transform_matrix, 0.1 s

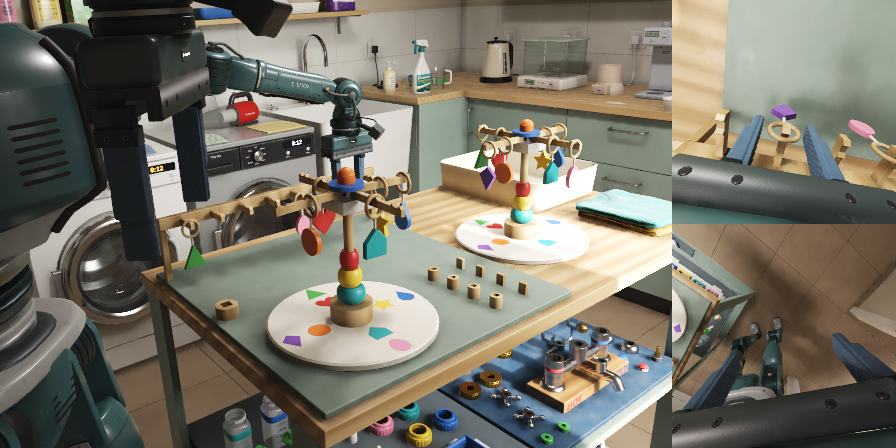R 339 -271 1237, 0 0 -100, 0 -100 0, 110. L 413 660 977, 0 0 -100, -76 -65 0, 48. Base. Camera 489 -680 1372, -8 94 -34, 100 6 -5
right matrix: 1.000 -0.001 0.000 0.339 -0.001 -1.000 0.000 -0.271 0.000 0.000 -1.000 1.237; gripper: 0.110
left matrix: 0.647 -0.763 0.002 0.413 -0.763 -0.647 0.000 0.660 0.001 -0.001 -1.000 0.977; gripper: 0.048
base: 0.000 0.000 0.000

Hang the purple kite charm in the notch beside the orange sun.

left matrix: 0.647 -0.763 0.002 0.414 -0.763 -0.647 -0.001 0.660 0.002 -0.001 -1.000 0.977; gripper: 0.032
